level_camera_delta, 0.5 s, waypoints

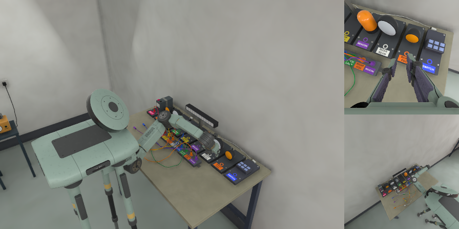R 257 1121 1274, 32 81 48, 83 0 -56, 24. Base. Camera 1301, -1 55 84, 100 1 0

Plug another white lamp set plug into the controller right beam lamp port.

R501500500500500500500 B563412500
